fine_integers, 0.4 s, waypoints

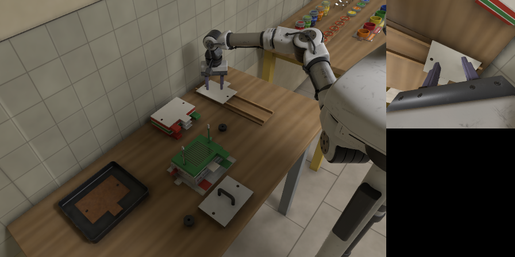R 863 -76 81, -1 0 -100, 65 76 0, 51. Base. Camera 53 582 856, 60 -39 -70, -60 -80 -7
86276,-7620,8115,-10778,-29439,1,5102,0,0,0

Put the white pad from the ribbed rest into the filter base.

89423,-16254,6636,-18610,-25261,12,5102,-1,4,2
